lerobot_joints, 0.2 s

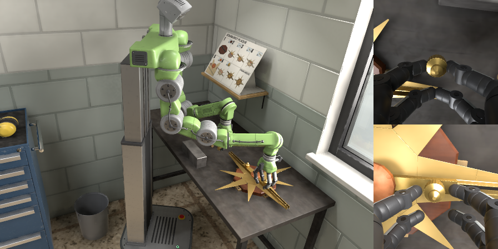R joints 1 5 56 34 141 117 -167, 568 -205 878, 0 0 -100, 60 -80 0, 32, tips 18 -24 146, 18 24 147, -18 24 147, -18 -23 146. L joints -31 -22 48 93 105 165 81, 360 26 926, 0 0 -100, -57 82 0, 18, tips 18 18 146, 18 -16 146, -18 -5 142, -18 6 142. Torso joints 771. Base. Camera 240 -1457 1864, -5 88 -48, 100 8 5
{"right_j1.pos": 0.8, "right_j2.pos": 5.1, "right_j3.pos": 55.8, "right_j4.pos": 34.3, "right_j5.pos": 140.7, "right_j6.pos": 116.9, "right_j7.pos": -167.0, "right_grip.pos": 25, "right_thumb_x.pos": 18.4, "right_thumb_y.pos": -23.9, "right_thumb_z.pos": 146.3, "right_index_x.pos": 18.4, "right_index_y.pos": 23.7, "right_index_z.pos": 146.6, "right_middle_x.pos": -18.4, "right_middle_y.pos": 23.8, "right_middle_z.pos": 146.5, "right_ring_x.pos": -18.4, "right_ring_y.pos": -23.4, "right_ring_z.pos": 146.2, "left_j1.pos": -31.3, "left_j2.pos": -22.3, "left_j3.pos": 47.7, "left_j4.pos": 92.9, "left_j5.pos": 105.1, "left_j6.pos": 165.0, "left_j7.pos": 81.3, "left_grip.pos": 14, "left_thumb_x.pos": 18.5, "left_thumb_y.pos": 17.7, "left_thumb_z.pos": 145.9, "left_index_x.pos": 18.4, "left_index_y.pos": -16.4, "left_index_z.pos": 146.1, "left_middle_x.pos": -18.4, "left_middle_y.pos": -5.4, "left_middle_z.pos": 141.9, "left_ring_x.pos": -18.4, "left_ring_y.pos": 5.8, "left_ring_z.pos": 141.7, "t1.pos": 770.8, "forward.pos": 0.0, "left.pos": 0.0, "turn_left.pos": 0.0}

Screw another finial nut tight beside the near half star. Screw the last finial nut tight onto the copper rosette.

{"right_j1.pos": 0.8, "right_j2.pos": 5.0, "right_j3.pos": 55.9, "right_j4.pos": 34.3, "right_j5.pos": 140.7, "right_j6.pos": 117.1, "right_j7.pos": -167.2, "right_grip.pos": 25, "right_thumb_x.pos": 18.4, "right_thumb_y.pos": -24.6, "right_thumb_z.pos": 146.2, "right_index_x.pos": 18.4, "right_index_y.pos": 23.5, "right_index_z.pos": 146.5, "right_middle_x.pos": -18.4, "right_middle_y.pos": 23.1, "right_middle_z.pos": 146.6, "right_ring_x.pos": -18.4, "right_ring_y.pos": -23.1, "right_ring_z.pos": 146.3, "left_j1.pos": -31.3, "left_j2.pos": -22.4, "left_j3.pos": 47.8, "left_j4.pos": 92.9, "left_j5.pos": 105.1, "left_j6.pos": 165.0, "left_j7.pos": 81.3, "left_grip.pos": 2, "left_thumb_x.pos": 18.5, "left_thumb_y.pos": 0.9, "left_thumb_z.pos": 138.9, "left_index_x.pos": 18.4, "left_index_y.pos": 8.5, "left_index_z.pos": 135.1, "left_middle_x.pos": -18.4, "left_middle_y.pos": 5.8, "left_middle_z.pos": 136.0, "left_ring_x.pos": -18.4, "left_ring_y.pos": -4.6, "left_ring_z.pos": 136.4, "t1.pos": 770.8, "forward.pos": 0.0, "left.pos": -0.1, "turn_left.pos": 0.0}
